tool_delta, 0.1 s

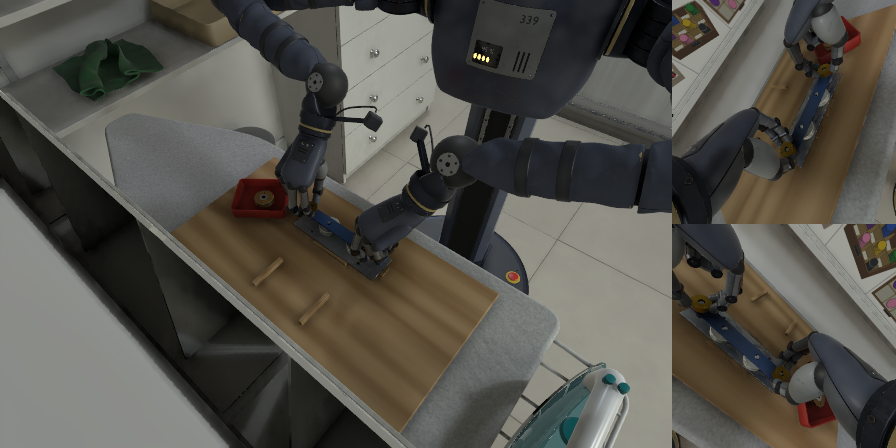R -78 602 537, 0 100 0, -53 0 -85, 18, tips 15 31 124, 24 63 125, 6 64 125, -10 41 58, -21 40 52. L 43 603 426, 1 100 -1, 98 -1 20, 18, tips 17 -30 124, 24 -63 125, 5 -63 125, -10 -40 58, -22 -41 53. Base. Camera 1536, -4 78 63, 100 5 0

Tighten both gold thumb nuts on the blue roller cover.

R500500499500500535485t502512497i498494498m500492497r500501498l500501499 L500501500500501534485t499487496i499508498m500506498r500499499l500500499 B500500500
